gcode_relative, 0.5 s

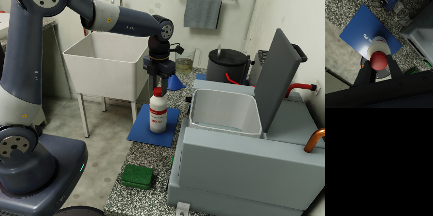R 379 349 199, 1 1 -100, 88 -48 0, 39. Camera 523 -347 646, -14 79 -60, 98 20 3

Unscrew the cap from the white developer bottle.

G91 G1 X0.4 Y-0.2 Z-0.9 A-0.4 B0.1 C42.2 S28.6
